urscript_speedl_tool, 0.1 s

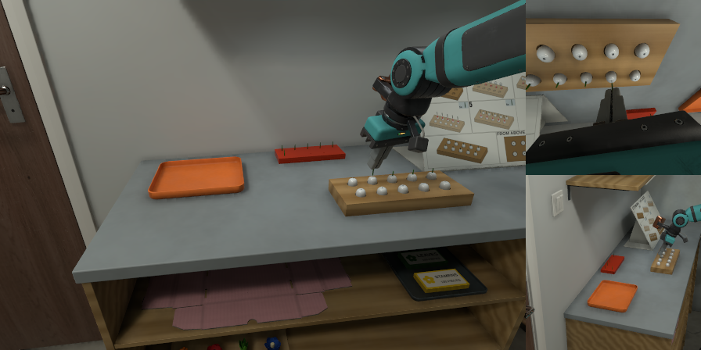R 243 285 645, -13 91 38, -94 0 -33, 1. Camera 1155, -1 43 90, 100 3 0

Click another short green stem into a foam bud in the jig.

speedl(in_tool([0.010, 0.000, 0.026, 0.00, 0.00, 0.00]), a=5)
rq_move(254)
